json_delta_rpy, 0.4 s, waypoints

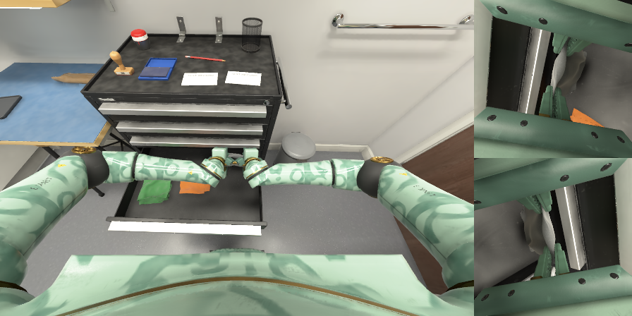R 525 -36 726, 73 14 -66, 67 -1 74, 9. L 527 46 727, 72 -18 -67, -68 2 -74, 4. Base. Head 0 58. Camera 158 0 1302, 53 0 -85, 0 -100 0

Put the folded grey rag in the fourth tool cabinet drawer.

{"right": {"position": {"x": 6.1, "y": 0.0, "z": -5.9}, "rotation": {"roll": 0.1, "pitch": -2.1, "yaw": -0.1}, "grip": 0.05}, "left": {"position": {"x": 6.1, "y": 0.0, "z": -5.9}, "rotation": {"roll": 0.0, "pitch": -2.2, "yaw": 0.0}, "grip": 0.01}, "base": {"forward": 0.0, "left": -0.1, "turn_left": 0.0}}
